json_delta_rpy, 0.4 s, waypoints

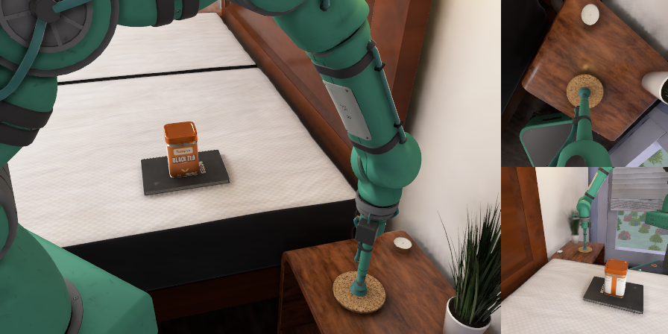R 541 -277 8, 0 0 -100, 0 -100 0, 0. Camera -56 -382 674, 72 42 -55, 51 -86 0

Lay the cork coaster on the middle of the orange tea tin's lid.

{"arm": {"position": {"x": 7.6, "y": 31.3, "z": 93.1}, "rotation": {"roll": 0.1, "pitch": 0.0, "yaw": 0.0}}}
